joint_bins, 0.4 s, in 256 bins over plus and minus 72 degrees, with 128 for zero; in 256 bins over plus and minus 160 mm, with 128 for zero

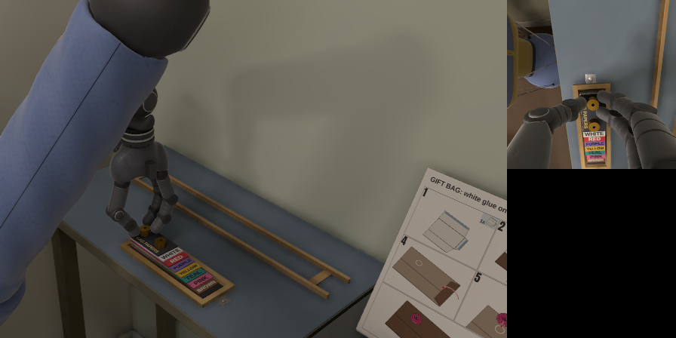R joints 152 18 -118 132 -46 39 -164, 477 5 55, 1 0 -100, 99 14 1, 16, tips 0 -20 177, 15 19 178, -15 19 178. Torso joints 385. Base. Camera 90 -1007 775, 46 74 -48, 86 -51 4

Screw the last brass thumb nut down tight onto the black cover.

126 128 130 127 125 129 181 15 128 126 128 128 123 127 128 130 128 128 128 128 128
